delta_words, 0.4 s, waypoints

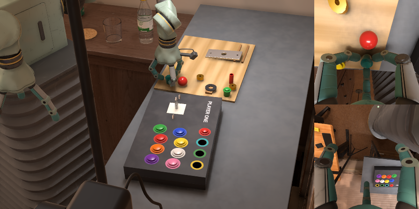R -364 748 944, 0 100 0, 67 0 74, 142, tips 0 -82 147, 71 41 147, -71 41 147. L -3 1002 1423, 0 100 0, 26 0 -96, 32, tips 0 23 133, 21 -12 133, -21 -12 133. Base. Camera 1022, -3 61 79, 100 5 0

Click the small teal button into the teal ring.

R right 0 L down 1 ccw 1 close 12t500496500i493504500m506504500 B500501500
